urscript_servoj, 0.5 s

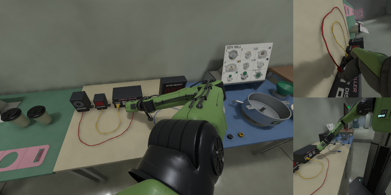R joints -36 71 114 -28 17, 417 -440 47, 39 -53 -75, 80 60 -1, 3, tips 15 34 123, 16 58 125, 7 45 62, -10 43 56. Torso joints 726. Base. Head -60 47. Camera 90 -70 662, 34 -60 -73, -87 -50 0
servoj([-0.6300, 1.2326, 1.9863, -0.4818, 0.2959])
rq_move(247)
set_thumb([0.015, 0.034, 0.123])
set_index([0.016, 0.058, 0.125])
set_middle([0.007, 0.045, 0.062])
set_ring([-0.010, 0.043, 0.056])
set_torso([0.726])
set_base([0.000, 0.000, 0.0000])
set_head([-1.0479, 0.8121])

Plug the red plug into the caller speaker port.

servoj([-0.6212, 1.2331, 1.9607, -0.4538, 0.3000])
rq_move(255)
set_thumb([0.016, 0.044, 0.120])
set_index([0.018, 0.048, 0.121])
set_base([0.000, 0.000, 0.0003])
